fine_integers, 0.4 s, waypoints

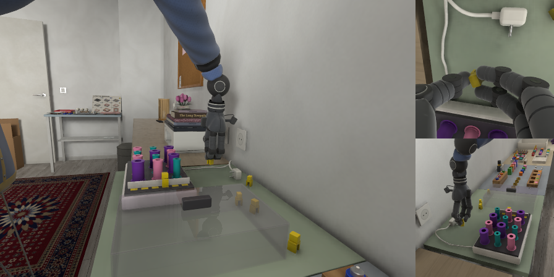R 830 -3 81, 0 16 -99, -1 -99 -16, 5, tips 0 -31 176, 15 -2 167, -15 -4 167. Base. Camera 556 -749 301, 32 93 -18, 95 -32 4
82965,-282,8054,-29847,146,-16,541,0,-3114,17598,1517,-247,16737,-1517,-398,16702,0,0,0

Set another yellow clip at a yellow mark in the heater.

70751,-9000,14981,-29635,3317,103,0,0,-2614,17456,1517,-930,16344,-1517,-428,16756,2,0,0
